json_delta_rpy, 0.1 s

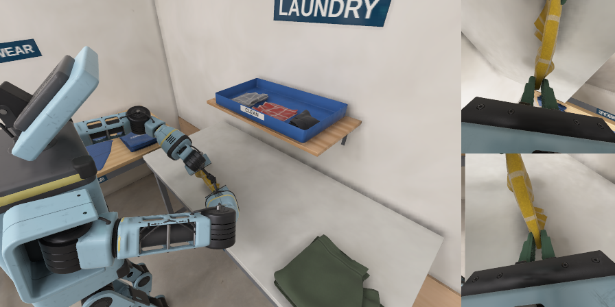R 525 -15 45, 39 74 -54, 92 -26 31, 12. L 511 84 150, 39 56 -73, -92 24 -30, 14. Base. Camera 113 -701 860, 48 64 -59, 77 -63 -6

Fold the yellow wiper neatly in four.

{"right": {"position": {"x": -1.8, "y": 0.8, "z": -1.2}, "rotation": {"roll": -1.6, "pitch": -0.4, "yaw": 1.2}, "grip": 0.06}, "left": {"position": {"x": -5.9, "y": 2.7, "z": -3.4}, "rotation": {"roll": -1.2, "pitch": -0.4, "yaw": 1.4}, "grip": 0.07}}
